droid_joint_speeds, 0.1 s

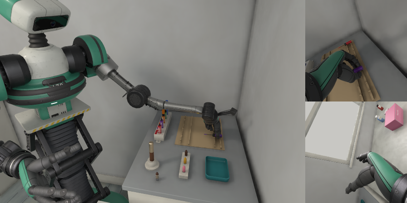R joints 0 10 0 125 32 -35 93, 535 -148 302, 59 79 17, 79 -53 -31, 96, tips 15 -12 123, 21 106 124, 4 106 125, -13 107 122, -28 104 102. L joints 45 16 18 44 140 82 -76, 532 570 22, 20 13 -97, 50 -86 -1, 16, tips 15 -30 125, 24 -61 126, 7 -61 126, -10 -40 66, -22 -39 60. Torso joints 312. Base. Camera 896 -253 610, -65 64 -42, 72 70 -4

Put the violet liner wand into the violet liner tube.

[0.00, 0.00, 0.00, 0.00, 0.00, 0.00, 0.00, 0.00, 0.000, 0.000, 0.000, 0.000, 0.000, 0.000, 0.000, 0.000, 0.000, 0.000, 0.000, 0.000, 0.000, 0.000, 0.000, 0.01, 0.00, 0.00, -0.01, 0.00, 0.00, 0.00, 1.00, 0.000, -0.021, -0.001, 0.000, -0.020, 0.001, 0.000, 0.018, 0.001, 0.000, 0.000, 0.000, 0.000, 0.000, 0.000, 0.000, 0.000, 0.000, 0.00]
